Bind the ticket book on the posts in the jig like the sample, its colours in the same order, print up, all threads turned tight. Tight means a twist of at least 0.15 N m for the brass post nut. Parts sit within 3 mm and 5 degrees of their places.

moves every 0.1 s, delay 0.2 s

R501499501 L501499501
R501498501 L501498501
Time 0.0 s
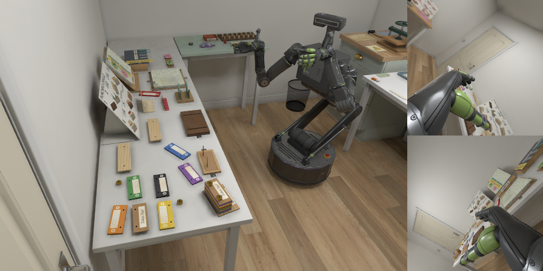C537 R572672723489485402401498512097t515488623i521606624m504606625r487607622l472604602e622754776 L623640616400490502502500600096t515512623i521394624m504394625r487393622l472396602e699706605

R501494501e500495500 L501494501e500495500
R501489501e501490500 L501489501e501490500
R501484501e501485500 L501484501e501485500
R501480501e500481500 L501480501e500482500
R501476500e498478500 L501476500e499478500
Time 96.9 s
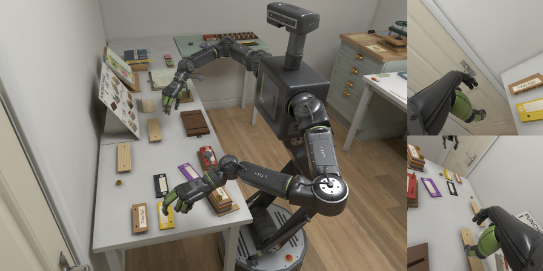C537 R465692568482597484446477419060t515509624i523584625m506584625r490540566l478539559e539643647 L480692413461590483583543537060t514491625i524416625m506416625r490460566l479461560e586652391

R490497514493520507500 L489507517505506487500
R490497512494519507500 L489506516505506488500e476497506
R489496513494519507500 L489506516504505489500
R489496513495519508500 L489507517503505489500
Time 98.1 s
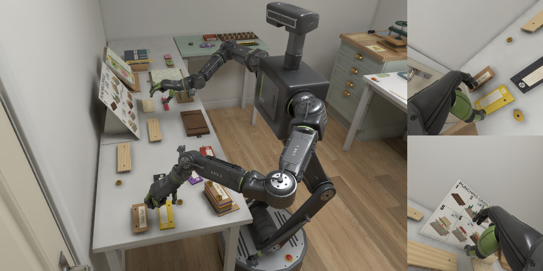C537 R447688588436577502423436501060t515509624i523584625m506584625r490540566l478539559e541647648 L467713436501600500598499518060t515491625i524416625m506416625r490460566l479461560e558658402

hold
hold
hold
hold
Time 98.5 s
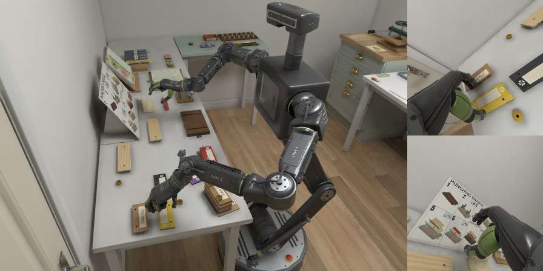C537 R445687590433574507426433508060t515509624i523584625m506584625r490540566l478539559e539650646 L467716435500600500598500518060t515491625i524416625m506416625r490460566l479461560e558660402

hold
R501499499
R501499498 L501499499
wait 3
L503509501
L505519502e500506502
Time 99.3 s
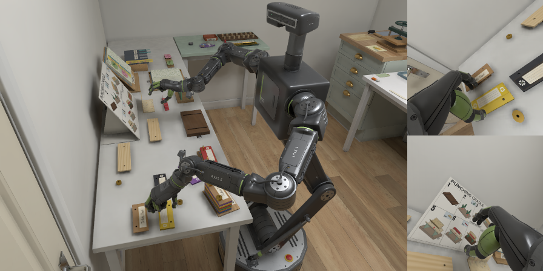C537 R445687590434574507426433508060t515509624i523584625m506584625r490540566l478539559e539650646 L467716435500600500598500518060t515491625i524416625m506416625r490460566l479461560e558660402

L504523502e499507503
L502520500500500500500
L502516500
L501509500
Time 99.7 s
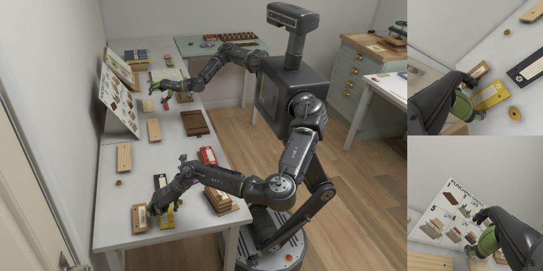C537 R445687589434574507426433508060t515509624i523584625m506584625r490540566l478539559e539650646 L468724436500600500598500518060t515491625i524416625m506416625r490460566l479461560e558663403

L500505500
L501505500
hold
Li500499500
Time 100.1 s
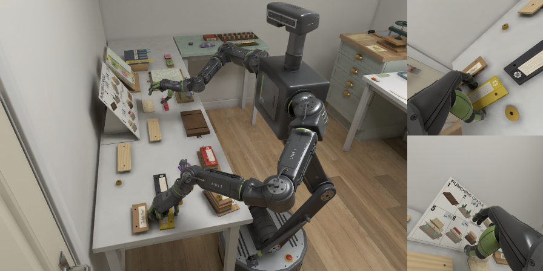C537 R445687590434574507426433508060t515509624i523584625m506584625r490540566l478539559e539650646 L468728436500600500598500518060t515491625i524416625m506416625r490460566l479461560e558664404

Lt501496500i500505500m500505500
hold
Li500505500
Lt500495500i500505500m500505500
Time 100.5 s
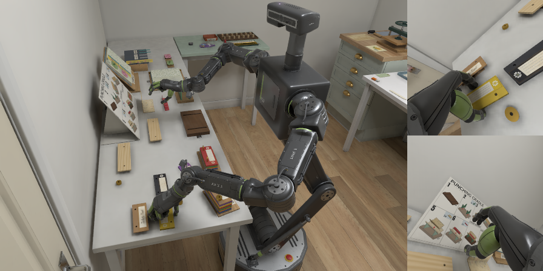C537 R445687590434574507426433508060t515509624i523584625m506584625r490540566l478539559e539650646 L468728436500600500598500518058t515490625i524418625m506418625r490460566l479461560e558664404

Li500505500m500505500
Li500505500m500501500
Lt500501500i500505500m500499500
Li500505500
Li500505500
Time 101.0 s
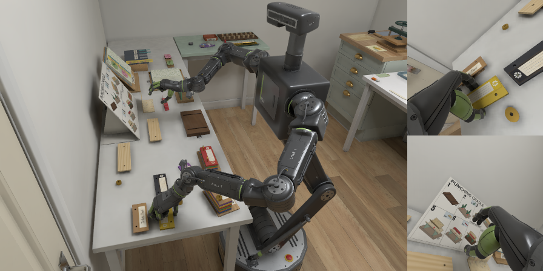C537 R445687590434574507426433508060t515509624i523584625m506584625r490540566l478539559e539650646 L467728436500600500598500518053t515489625i524422625m506421625r490460566l479461560e558664404

Lt501495500i499502500m500502500r500500499l500500499
Lt501492500m500503500r500500497l500500497
hold
Li500504499m500503499r500500497l501500497
Lr500500497
Lt500494499l501499498
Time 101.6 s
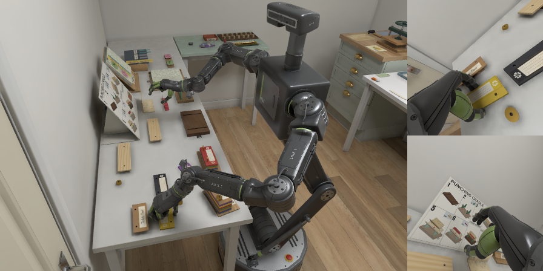C537 R446687590434574507426433508060t515509624i523584625m506584625r490540566l478539559e539650646 L468728436500600500598500518051t515488625i524422626m506422625r490460563l478461557e558664404

hold
L502498499i500503500m500503500r500499498l500499498
L502493500
L501487500
